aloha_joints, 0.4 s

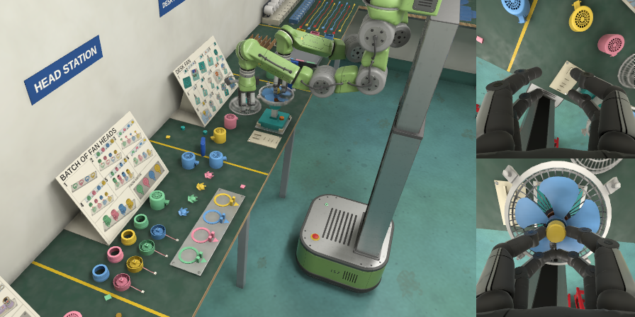R joints -24 -19 71 53 133 133 -121, 449 -24 189, -1 4 -100, 11 -99 -4, 22, tips 18 -18 146, 18 20 146, -18 6 142, -18 -6 142. L joints 2 -6 66 50 125 141 -117, 526 215 219, 0 0 -100, 50 -87 0, 39, tips 18 28 146, 18 -27 147, -18 -28 146, -18 28 147. Torso joints 820. Base. Camera 3 1636 1197, 28 -72 -64, -92 -38 3
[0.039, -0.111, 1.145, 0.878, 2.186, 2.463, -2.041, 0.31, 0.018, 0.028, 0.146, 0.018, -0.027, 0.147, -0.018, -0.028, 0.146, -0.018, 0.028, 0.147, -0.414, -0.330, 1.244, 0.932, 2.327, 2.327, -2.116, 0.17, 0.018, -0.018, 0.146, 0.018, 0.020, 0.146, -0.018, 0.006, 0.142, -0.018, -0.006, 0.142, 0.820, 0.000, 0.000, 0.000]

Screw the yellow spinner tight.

[0.039, -0.110, 1.145, 0.877, 2.187, 2.462, -2.041, 0.31, 0.018, 0.027, 0.147, 0.018, -0.027, 0.147, -0.018, -0.028, 0.146, -0.018, 0.028, 0.146, -0.451, -0.245, 1.076, 1.070, 2.272, 2.377, -1.260, 0.05, 0.018, 0.003, 0.136, 0.018, -0.012, 0.131, -0.018, -0.011, 0.132, -0.018, 0.011, 0.132, 0.820, 0.000, 0.000, 0.000]
